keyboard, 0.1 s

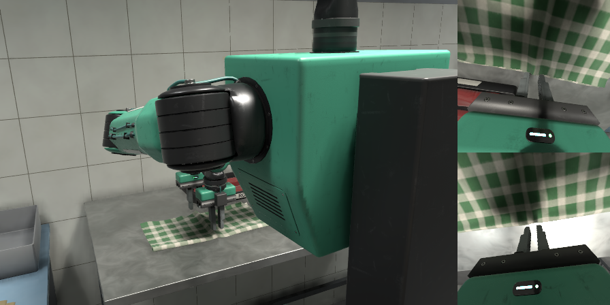R -48 520 1057, 1 100 0, 90 0 44, 14. L -129 526 1228, 1 100 0, -90 0 -43, 20. Base. Camera 567, -1 27 96, 100 3 0

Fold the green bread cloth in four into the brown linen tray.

R> z32 L> d1 f1 z26
